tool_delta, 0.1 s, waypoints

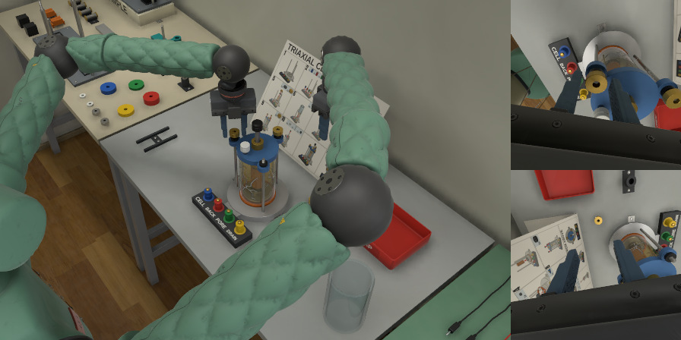R 181 857 998, 0 100 0, -73 0 -68, 47. L -60 919 1064, 0 100 0, 99 0 11, 38. Base. Camera 1151, 0 71 71, 100 1 0

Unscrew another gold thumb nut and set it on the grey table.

R500500500 L500500501500500575500 B500500500
